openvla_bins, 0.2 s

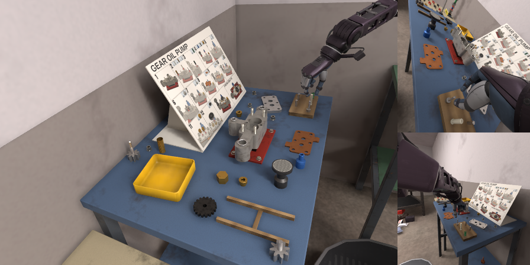R 376 -132 881, 10 82 57, -97 21 -14, 10, tips 13 23 105, 13 55 105, 5 37 62, -8 34 55, -18 32 50. Base. Camera 518, -10 -82 -57

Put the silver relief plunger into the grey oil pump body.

127 129 129 128 127 128 33 128 128 128 128 128 128 128 128 128 128 128 128 128 128 128 128 128 128
